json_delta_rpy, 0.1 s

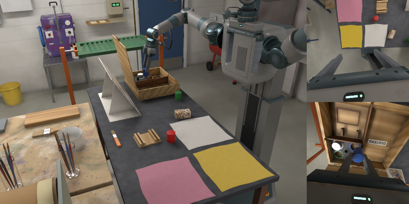R 391 -605 139, 25 -3 -97, 10 99 0, 43. L 369 272 441, 0 0 -100, 0 -100 0, 128. Base. Camera 1091 976 791, -38 -80 -47, -89 45 -4

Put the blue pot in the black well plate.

{"right": {"position": {"x": 1.9, "y": -4.2, "z": -5.9}, "grip": 0.25}}
